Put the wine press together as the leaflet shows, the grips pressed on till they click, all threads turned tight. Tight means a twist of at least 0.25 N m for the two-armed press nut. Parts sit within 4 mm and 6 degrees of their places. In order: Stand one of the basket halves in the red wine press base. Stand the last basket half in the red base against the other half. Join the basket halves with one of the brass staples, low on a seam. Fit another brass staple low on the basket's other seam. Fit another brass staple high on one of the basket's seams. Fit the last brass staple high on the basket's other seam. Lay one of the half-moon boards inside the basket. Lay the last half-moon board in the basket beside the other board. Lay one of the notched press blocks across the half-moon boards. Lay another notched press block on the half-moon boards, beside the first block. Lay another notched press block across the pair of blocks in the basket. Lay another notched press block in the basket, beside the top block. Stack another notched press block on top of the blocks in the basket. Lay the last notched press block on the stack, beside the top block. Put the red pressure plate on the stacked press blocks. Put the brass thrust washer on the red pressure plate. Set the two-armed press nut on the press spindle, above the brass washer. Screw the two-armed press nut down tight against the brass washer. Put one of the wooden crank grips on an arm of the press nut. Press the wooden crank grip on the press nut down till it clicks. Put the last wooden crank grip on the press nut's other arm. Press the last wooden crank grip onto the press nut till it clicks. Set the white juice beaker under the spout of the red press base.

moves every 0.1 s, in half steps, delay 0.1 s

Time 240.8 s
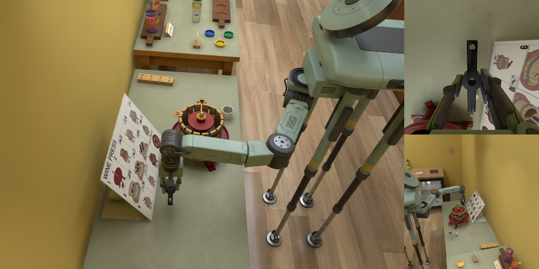C549 R487769422499600499400499493037e577720426

R530418580503484499500
R530418580501486498500
R531418578501486498500
R531418578501486498500
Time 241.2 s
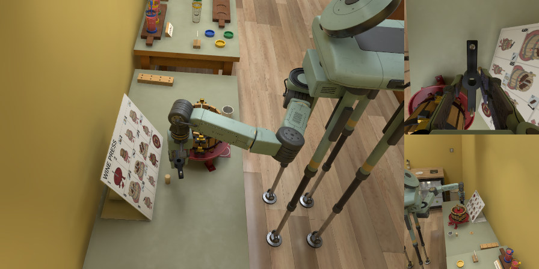C549 R494751439499600499402499482037e581711426

R530418580503486499500
R530420580503484499500
R530424580500484500500
R532436586500486500500
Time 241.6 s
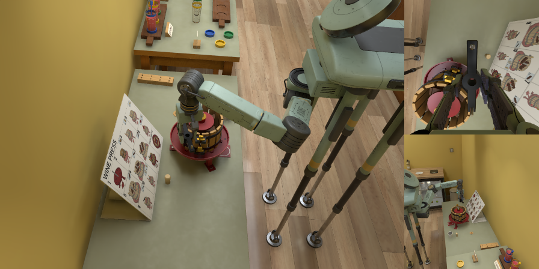C549 R501734456499600500404499471037e583701429

R535452592503486499500
R538470599503486499500e496474514
R537484600501486498500
R534498594501486498500
